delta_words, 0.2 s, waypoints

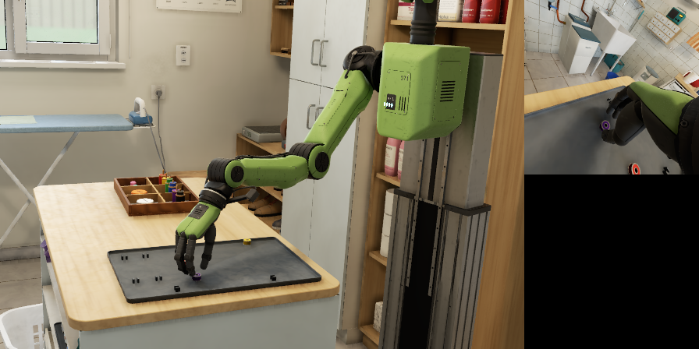R -118 539 1323, -2 100 -2, -59 -3 -80, 31, tips 15 24 124, 24 70 125, 6 70 126, -10 40 66. Base. Camera 574, 1 24 97, 100 -5 0

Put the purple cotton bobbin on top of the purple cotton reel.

R left 2 down 16 tipaway 0 open 1t500500501i500500500r500500499 B500500499
